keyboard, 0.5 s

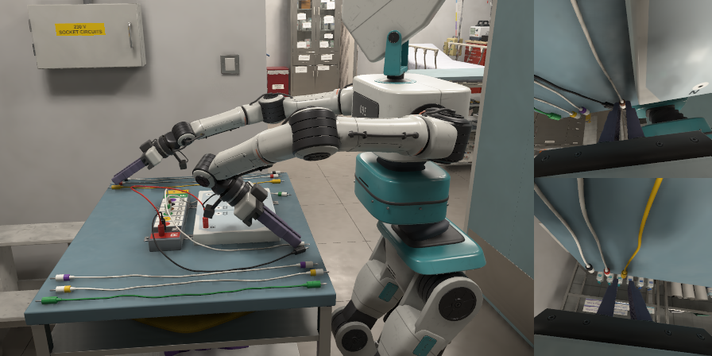R -484 486 1442, -84 53 -6, 7 0 -100, 23. L 57 501 1020, 74 67 1, 0 0 100, 13. Base. Camera 523, 0 32 95, 100 2 0

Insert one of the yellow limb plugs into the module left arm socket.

L> d1 r36 w3 k1 e4 j4 x13
